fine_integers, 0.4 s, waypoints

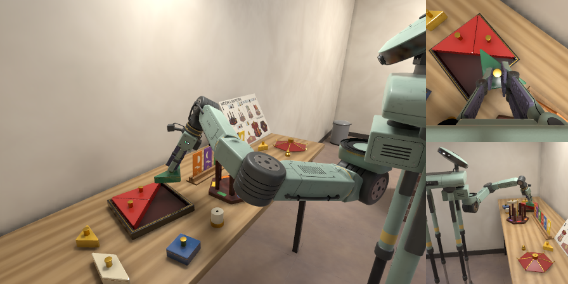R 804 170 135, 42 29 -86, 57 -82 0, 15. Base. Camera 230 751 517, 53 -78 -34, -83 -56 0
80423,17043,13482,-27587,-8588,-7537,1548,0,0,0

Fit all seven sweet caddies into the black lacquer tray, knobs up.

74198,22027,12773,-23968,-14395,-6454,924,-5,0,0
